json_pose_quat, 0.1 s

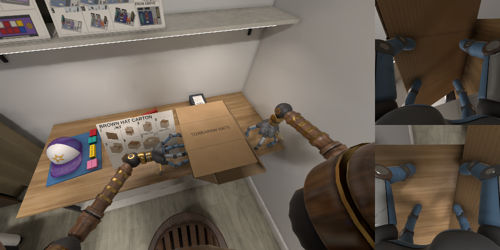R 555 -595 28, -1 12 -99, 66 75 9, 129, tips 0 -75 179, 75 -1 179, -1 74 179, -75 0 179. L 519 -69 137, 6 -100 0, -70 -4 -71, 130, tips 0 75 179, 75 0 179, 0 -75 179, -74 0 179. Base. Camera 110 -17 876, 61 -11 -78, -18 -98 0
{"right": {"position": [0.555, -0.595, 0.028], "rotation": [0.025, -0.350, -0.935, -0.055], "gripper": 0.129, "thumb": [0.000, -0.075, 0.179], "index": [0.075, -0.001, 0.179], "middle": [-0.001, 0.074, 0.179], "ring": [-0.075, 0.000, 0.179]}, "left": {"position": [0.519, -0.069, 0.137], "rotation": [0.248, 0.289, -0.646, 0.661], "gripper": 0.130, "thumb": [0.000, 0.075, 0.179], "index": [0.075, 0.000, 0.179], "middle": [0.000, -0.075, 0.179], "ring": [-0.074, 0.000, 0.179]}, "base": [0.000, 0.000, 0.000]}

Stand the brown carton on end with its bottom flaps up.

{"right": {"position": [0.553, -0.566, 0.028], "rotation": [0.032, -0.350, -0.934, -0.065], "gripper": 0.131, "index": [0.075, 0.000, 0.179], "middle": [0.000, 0.075, 0.179]}, "left": {"position": [0.519, -0.066, 0.156], "rotation": [0.246, 0.291, -0.646, 0.661], "thumb": [0.000, 0.075, 0.178]}, "base": [0.000, 0.000, 0.001]}
